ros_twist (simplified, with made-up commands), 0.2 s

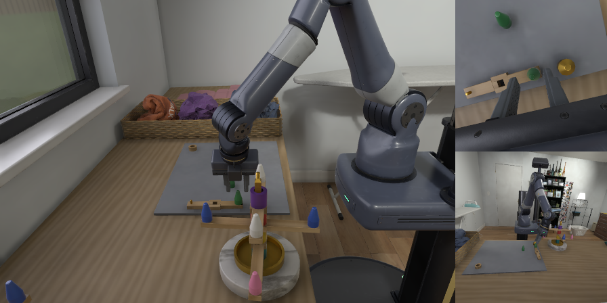R 461 80 77, 0 -33 -94, -100 1 -1, 36. Camera 422 775 524, 8 -89 -44, -100 -6 -5

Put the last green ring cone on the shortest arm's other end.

twist: {linear: {x: 0.015, y: -0.064, z: 0.093}, angular: {x: -0.03, y: 0.03, z: -0.36}}
gripper: {position: 0.036}
